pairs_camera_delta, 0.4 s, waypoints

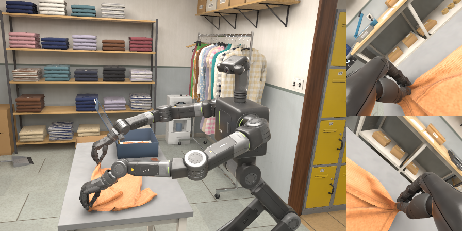R -404 245 1561, -17 96 21, -92 -8 -38, 0, tips 16 40 125, 22 51 126, 7 50 125, -12 47 122, -27 48 109. L -357 375 1223, -22 95 23, 97 19 14, 0, tips 15 -39 125, 22 -52 126, 8 -52 126, -12 -47 122, -27 -48 109. Base. Camera 713, 4 -97 -26

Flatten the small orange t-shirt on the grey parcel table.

R: position x=+24 y=+9 z=+7 rotation rx=+1.5 ry=+4.1 rz=-4.6 thumb thumb_x=+5 thumb_y=+44 thumb_z=-28 index index_x=-3 index_y=-27 index_z=-14 middle middle_x=-2 middle_y=-13 middle_z=-8 ring ring_x=+0 ring_y=+0 ring_z=+0 little little_x=+0 little_y=+0 little_z=+0 | L: position x=-7 y=+1 z=+0 rotation rx=+0.0 ry=-1.5 rz=+0.7 thumb thumb_x=+6 thumb_y=-47 thumb_z=-29 index index_x=-4 index_y=+29 index_z=-15 middle middle_x=-3 middle_y=+13 middle_z=-7 ring ring_x=+0 ring_y=+0 ring_z=+0 little little_x=+0 little_y=+0 little_z=+0 | base forward=+0 left=+0 turn_left=+0.0
